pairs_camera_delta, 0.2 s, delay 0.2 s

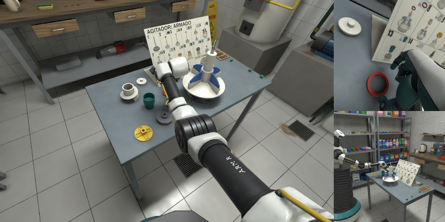R 11 -127 853, -6 65 76, -10 -76 64, 41, tips 15 8 118, 15 85 119, 6 43 74, -10 40 66, -22 39 59. Base. Head -18 42. Camera 607, 4 -65 -76

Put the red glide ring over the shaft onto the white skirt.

position x=-5 y=+20 z=+19 rotation rx=+0.9 ry=+0.0 rz=+0.1 grip=+1 thumb thumb_x=+0 thumb_y=+0 thumb_z=+0 index index_x=+0 index_y=+0 index_z=+0 middle middle_x=+0 middle_y=+0 middle_z=+0 ring ring_x=+0 ring_y=+0 ring_z=+0 little little_x=+0 little_y=+0 little_z=+0 | base forward=+0 left=+0 turn_left=+0.0
